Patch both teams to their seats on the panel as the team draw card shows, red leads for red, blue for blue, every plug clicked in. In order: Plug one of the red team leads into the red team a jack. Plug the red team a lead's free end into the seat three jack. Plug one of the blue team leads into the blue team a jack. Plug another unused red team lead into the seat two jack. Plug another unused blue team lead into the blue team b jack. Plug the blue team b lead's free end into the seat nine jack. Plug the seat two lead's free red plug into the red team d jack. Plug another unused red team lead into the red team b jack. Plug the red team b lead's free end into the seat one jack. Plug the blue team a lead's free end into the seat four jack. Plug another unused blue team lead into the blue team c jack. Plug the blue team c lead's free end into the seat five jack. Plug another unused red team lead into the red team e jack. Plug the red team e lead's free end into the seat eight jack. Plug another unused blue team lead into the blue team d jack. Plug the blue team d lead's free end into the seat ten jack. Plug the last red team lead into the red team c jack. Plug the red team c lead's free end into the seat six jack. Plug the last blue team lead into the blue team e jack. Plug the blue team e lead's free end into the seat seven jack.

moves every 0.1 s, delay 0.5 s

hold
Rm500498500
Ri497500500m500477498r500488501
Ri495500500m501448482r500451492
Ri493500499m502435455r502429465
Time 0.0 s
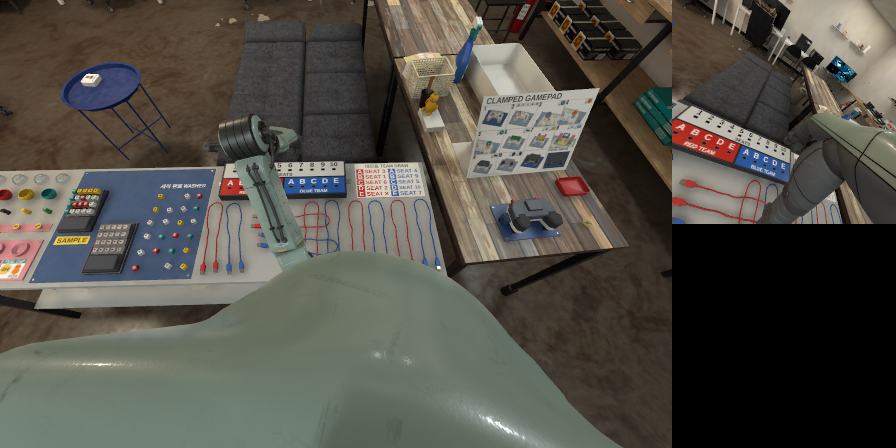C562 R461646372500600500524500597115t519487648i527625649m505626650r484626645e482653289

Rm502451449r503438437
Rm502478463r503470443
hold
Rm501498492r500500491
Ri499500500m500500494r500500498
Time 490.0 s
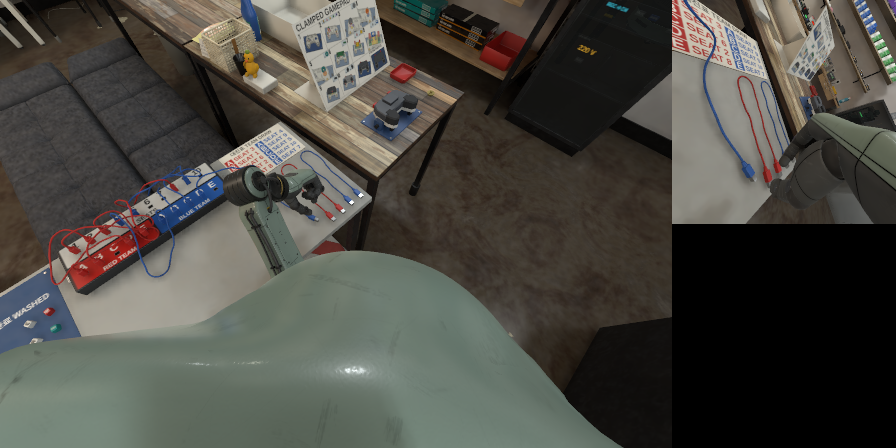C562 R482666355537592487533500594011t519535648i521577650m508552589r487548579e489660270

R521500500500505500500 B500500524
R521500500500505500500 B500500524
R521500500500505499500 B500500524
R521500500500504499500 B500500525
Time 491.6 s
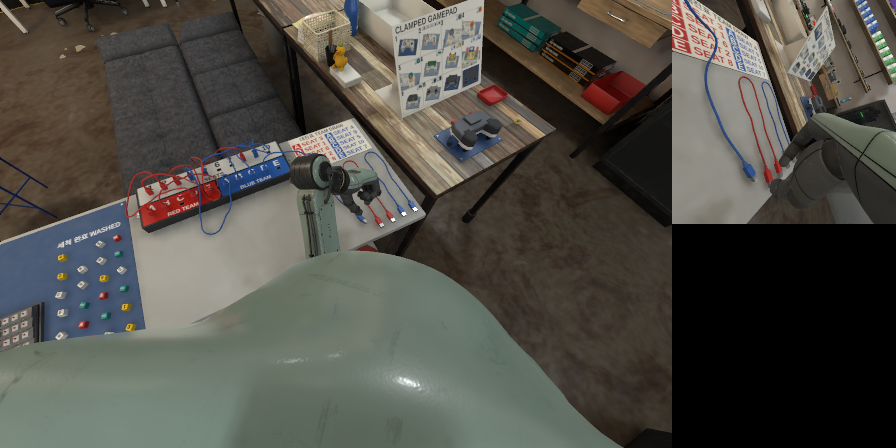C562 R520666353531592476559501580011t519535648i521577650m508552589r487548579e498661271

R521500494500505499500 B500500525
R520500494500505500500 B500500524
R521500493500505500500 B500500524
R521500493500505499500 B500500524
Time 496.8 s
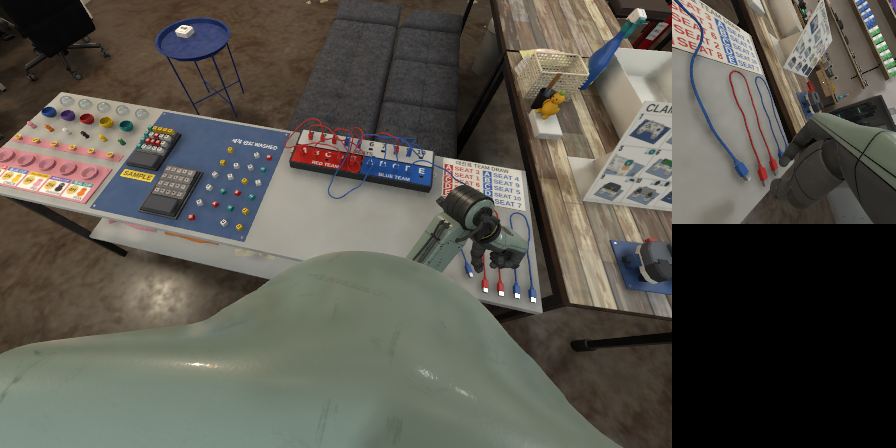C562 R596666308509592462597500523011t519535648i521577650m508552589r487548579e517661265

hold
R500502501499500500500
R499510507492502498500
R497518513484505496500
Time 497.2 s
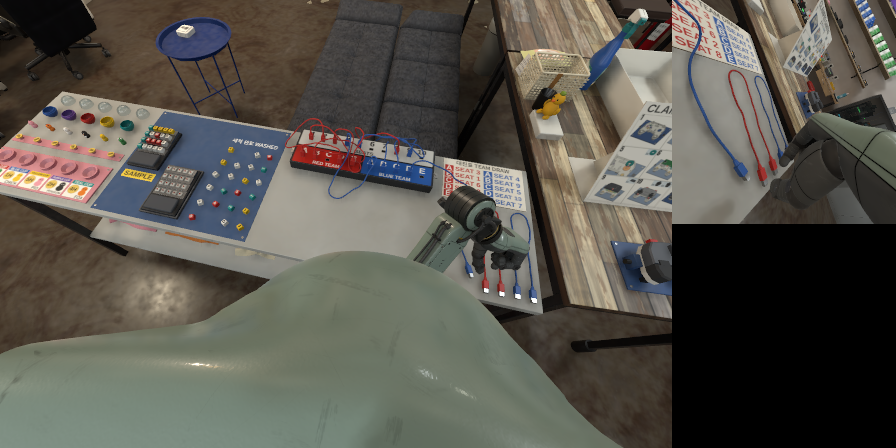C562 R597666307508592462598500522011t519535648i521577650m508552589r487548579e517661265

R496522515480506495500
R497522514479506495500
R497520512480506495500
R498519510482505495500
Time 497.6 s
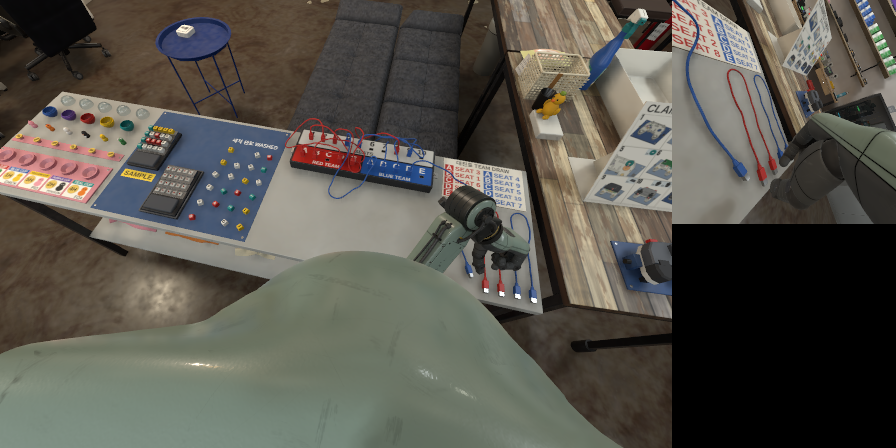C562 R597667307508592461598500521011t519535648i521577650m508552589r487548579e517661265

R499519507486504496500
R499518503491502498500
R500515501496501499500
R500512500
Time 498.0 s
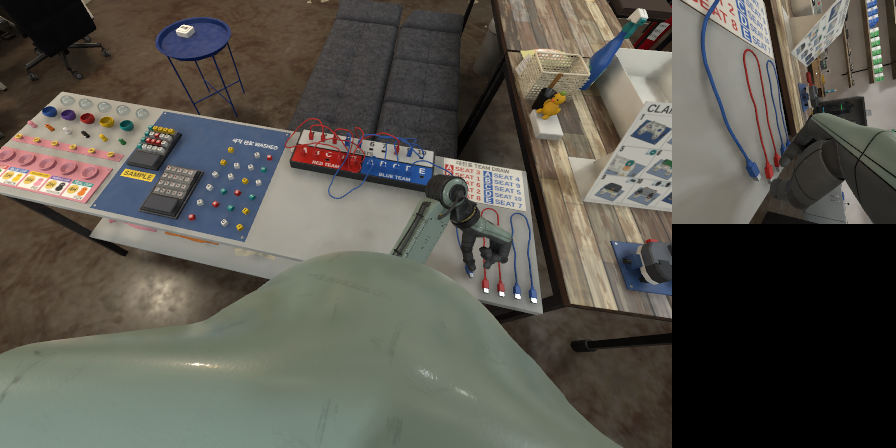C562 R596675311509577436599499512011t519535648i521577650m508552589r487548579e518659273

R500507500
hold
hold
Rt501501500i500498500
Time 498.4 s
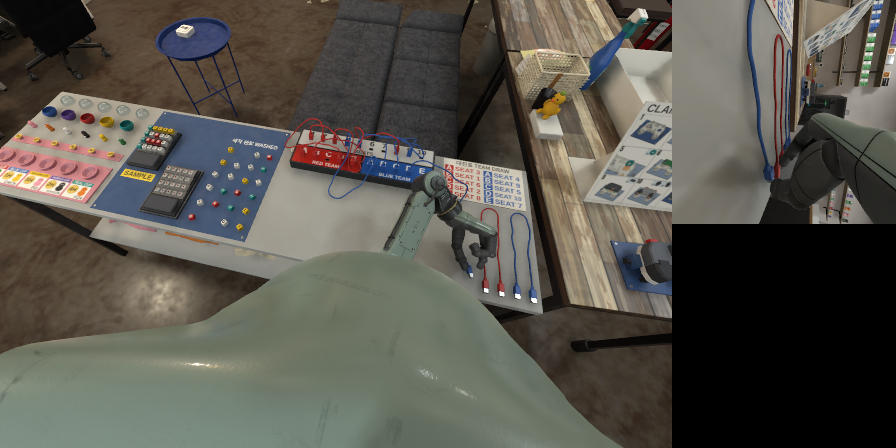C562 R595683314509560420600495507011t519535648i521577650m508552589r487548579e519657280

Rt501504500i501494500
hold
Rt501504500i501494500
Rt501504500i501494500
Ri500494500
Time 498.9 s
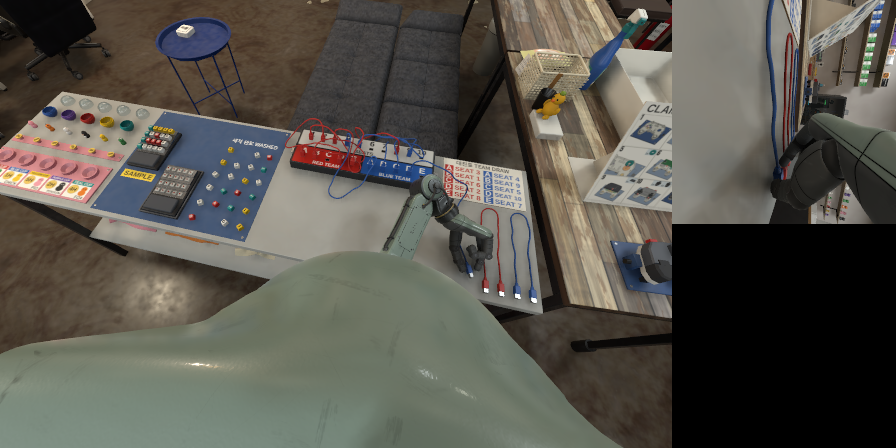C562 R595686314508559420600494506011t519535648i521577650m508552589r487548579e519657280

Rt500504500i500494500
Rt500502500i500496499
Rt501506498i501493497m500500498r500501498
Rm500500496r500500496
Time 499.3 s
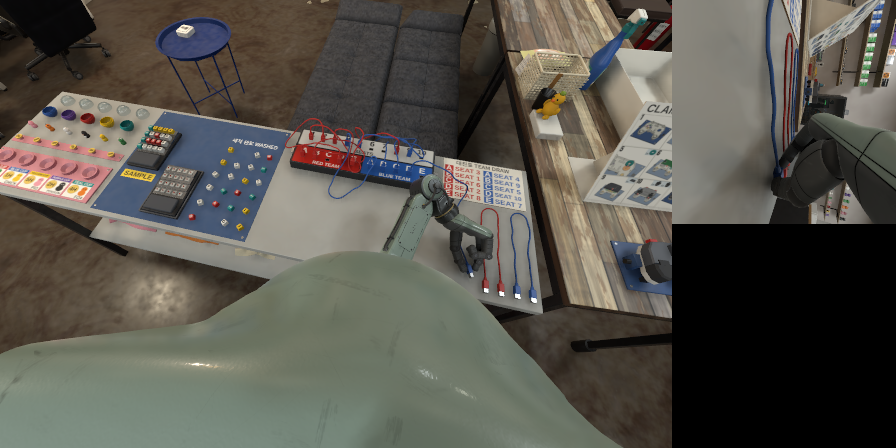C562 R595686314508559420600495506005t519538648i522572650m508552589r487548579e519657280

Rt501508498i501491498
Rm500500496r500500496
Rm500500496r500500497
Rt501508498m500500496r500500497
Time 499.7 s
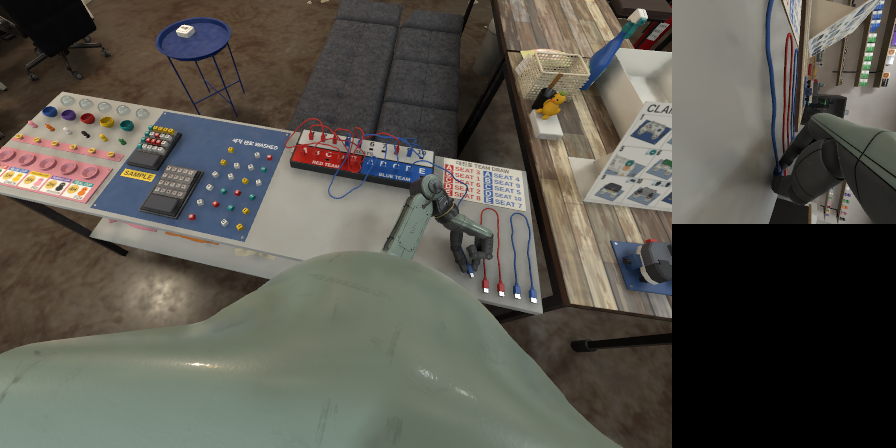C562 R595686314509559420600494507002t519540649i521568651m508552589r487548579e519657280

Rm500500496r500501497
Rt502510498i502491497m500500496r500501497
Rt502511497i502489496r500501497
R500499500t502514496i502486495m500501497r500501497
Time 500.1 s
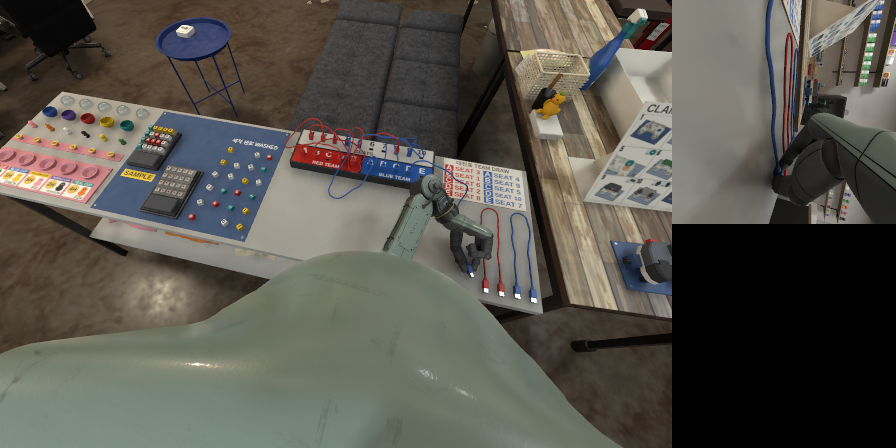C562 R595686314509559420600494507001t519540649i522567651m508552585r487548575e519657280

R500492500t502518494i503482493
R500482500500499501500t502513496i502487495m500501498r500501498
R499471503503497502500t502510497i502490496m500501498r500502499
R498464507507493503500
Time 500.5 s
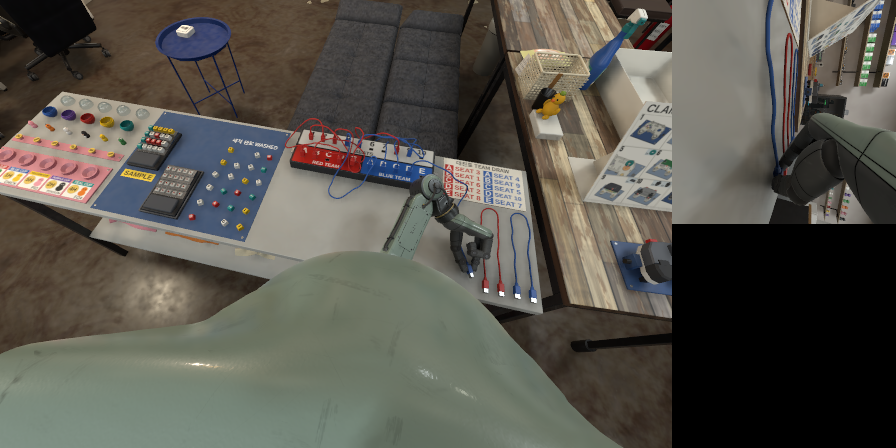C562 R595686314509559420600494507001t519540649i522567651m508553580r487549571e519657280

R495463519511489506500t502511497i502489496
R493466532514486508500t502513497i502487496
R493471538515484508500t502515496i502485495
R493477539516483508500t502516495i503483494
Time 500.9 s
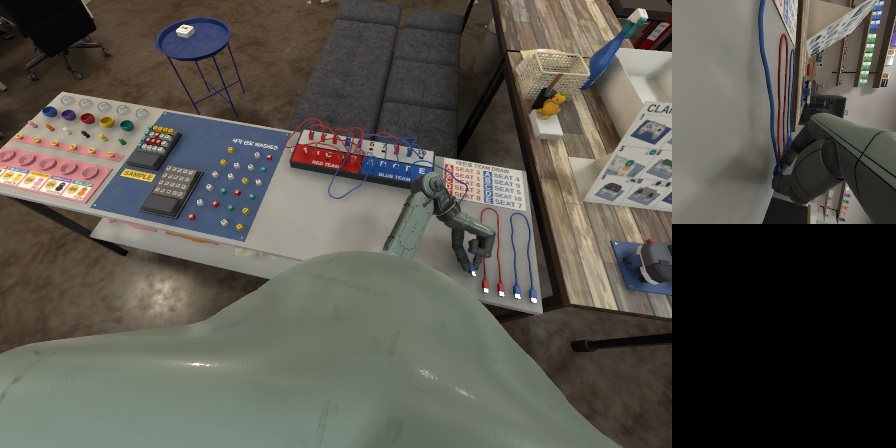C562 R595682314509559420600495507000t519541649i522567651m508554577r487550568e519657280

R493482538516484508500t502518494i503480493
R494484537516484509500t503519493i504479491
R494487536517484509500i503479492
R495488535517484509500
